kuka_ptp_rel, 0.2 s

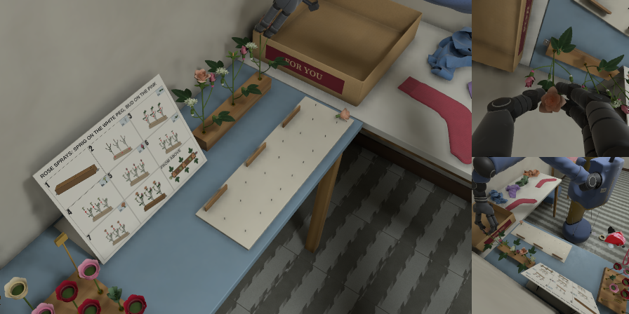R joints 39 131 -61 73 -51 34 8, 219 -1183 255, 39 -30 -87, 60 80 0, 17, tips 0 -20 177, 15 18 178, -15 20 178. Torso joints 472. Base. Camera 730 -60 1183, -22 -58 -78, -94 35 0

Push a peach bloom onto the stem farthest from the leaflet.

PTP_REL {A1 0.15, A2 -0.07, A3 -0.15, A4 0.09, A5 0.08, A6 -0.15, A7 0.02}
GRIP(14.4)
